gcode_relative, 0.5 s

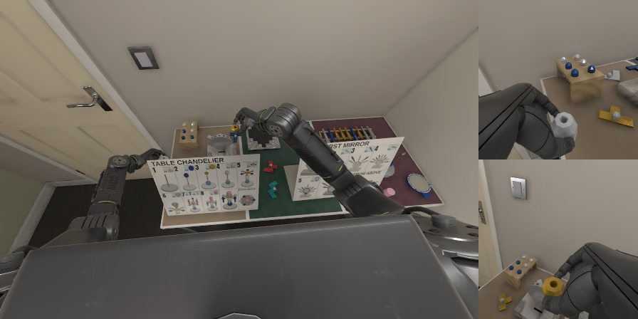R 493 -26 340, 3 56 -83, 99 9 9, 15, tips 12 19 104, 12 58 105, 6 37 55, -8 35 48, -18 35 44. L 534 334 86, 2 -57 -82, -100 -4 0, 17, tips 13 -18 104, 13 -59 105, 6 -37 55, -8 -33 51, -18 -33 46. Base. Head -5 61. Camera 120 -5 781, 48 -4 -88, -9 -100 0

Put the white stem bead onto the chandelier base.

T1 G91 G1 X-0.2 Y0.3 Z0.1 A0.0 B0.0 C0.0 S0.7
T2 G91 G1 X-14.9 Y-1.1 Z113.4 A0.0 B1.1 C-5.3 S1.8
T2 M100 (middle) 0.0 -1.0 -1.5
T2 M100 (ring) 0.1 -0.9 -1.6
T2 M100 (little) -0.4 -1.0 -1.5
